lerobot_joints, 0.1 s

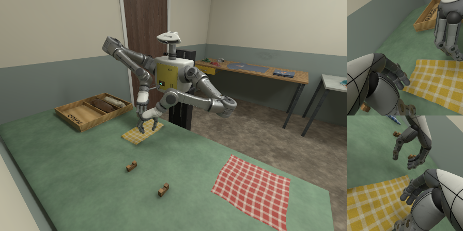R joints 115 28 -97 104 -110 53 -101, 515 129 908, 5 -4 -100, 84 55 2, 41, tips 14 22 134, 25 79 135, 7 79 135, -12 79 131. L joints 41 67 -30 121 76 -65 16, 612 258 904, 0 -9 -100, -76 65 -6, 40, tips 14 -23 134, 25 -79 135, 6 -79 135, -11 -79 131. Torso joints 603. Base. Camera 1122 794 1410, -71 -50 -50, -59 80 3
{"right_j1.pos": 114.8, "right_j2.pos": 27.8, "right_j3.pos": -97.3, "right_j4.pos": 104.1, "right_j5.pos": -110.0, "right_j6.pos": 53.4, "right_j7.pos": -101.0, "right_grip.pos": 39, "right_thumb_x.pos": 13.9, "right_thumb_y.pos": 22.4, "right_thumb_z.pos": 134.0, "right_index_x.pos": 25.1, "right_index_y.pos": 78.8, "right_index_z.pos": 135.3, "right_middle_x.pos": 6.6, "right_middle_y.pos": 79.4, "right_middle_z.pos": 135.1, "right_ring_x.pos": -11.7, "right_ring_y.pos": 79.2, "right_ring_z.pos": 131.4, "left_j1.pos": 41.0, "left_j2.pos": 67.4, "left_j3.pos": -30.4, "left_j4.pos": 121.3, "left_j5.pos": 76.0, "left_j6.pos": -64.9, "left_j7.pos": 16.3, "left_grip.pos": 39, "left_thumb_x.pos": 14.0, "left_thumb_y.pos": -22.7, "left_thumb_z.pos": 134.0, "left_index_x.pos": 24.8, "left_index_y.pos": -78.7, "left_index_z.pos": 135.1, "left_middle_x.pos": 6.2, "left_middle_y.pos": -79.1, "left_middle_z.pos": 135.1, "left_ring_x.pos": -11.5, "left_ring_y.pos": -79.4, "left_ring_z.pos": 131.3, "t1.pos": 603.1, "forward.pos": 0.0, "left.pos": 0.0, "turn_left.pos": 0.0}

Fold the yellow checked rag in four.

{"right_j1.pos": 112.3, "right_j2.pos": 29.5, "right_j3.pos": -97.7, "right_j4.pos": 103.1, "right_j5.pos": -111.5, "right_j6.pos": 52.5, "right_j7.pos": -98.0, "right_grip.pos": 39, "right_thumb_x.pos": 14.3, "right_thumb_y.pos": 22.5, "right_thumb_z.pos": 134.1, "right_index_x.pos": 25.1, "right_index_y.pos": 78.9, "right_index_z.pos": 135.3, "right_middle_x.pos": 6.6, "right_middle_y.pos": 79.5, "right_middle_z.pos": 135.0, "right_ring_x.pos": -11.7, "right_ring_y.pos": 78.7, "right_ring_z.pos": 131.3, "left_j1.pos": 38.9, "left_j2.pos": 67.5, "left_j3.pos": -31.6, "left_j4.pos": 128.4, "left_j5.pos": 67.4, "left_j6.pos": -67.3, "left_j7.pos": 30.4, "left_grip.pos": 39, "left_thumb_x.pos": 14.3, "left_thumb_y.pos": -22.4, "left_thumb_z.pos": 134.0, "left_index_x.pos": 24.8, "left_index_y.pos": -78.1, "left_index_z.pos": 135.1, "left_middle_x.pos": 6.1, "left_middle_y.pos": -79.1, "left_middle_z.pos": 135.1, "left_ring_x.pos": -11.5, "left_ring_y.pos": -79.5, "left_ring_z.pos": 131.3, "t1.pos": 603.1, "forward.pos": 0.2, "left.pos": -0.1, "turn_left.pos": 0.0}
